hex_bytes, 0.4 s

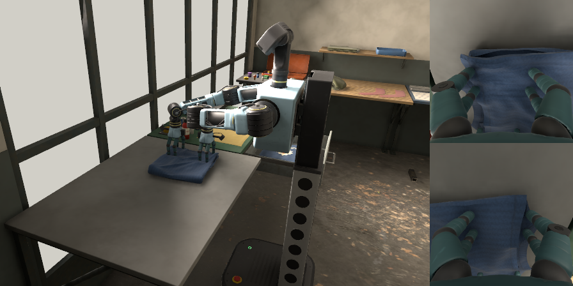R -187 749 1599, 1 100 1, 33 -2 94, 84, tips 18 -52 131, 19 48 131, -19 47 131, -19 -52 131. L -22 748 1535, 0 100 1, -31 1 -95, 87, tips 19 52 131, 19 -52 131, -19 -47 131, -19 52 131. Base. Camera 1512, 1 40 91, 100 -3 0

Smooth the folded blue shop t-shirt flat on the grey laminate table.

7FC81A8018008008008D880A8D48088006E87F28006DA7ED8009308067FD7E18058008008008B280071F80980094C8038009407EE800695803800800800
